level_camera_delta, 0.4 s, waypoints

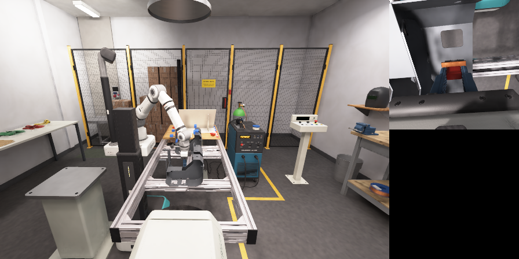R -71 591 1038, 0 100 -1, 2 1 100, 27. Base. Camera 638, 0 30 96, 100 0 0

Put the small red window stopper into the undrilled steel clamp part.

R501503501500500500473 B500500500
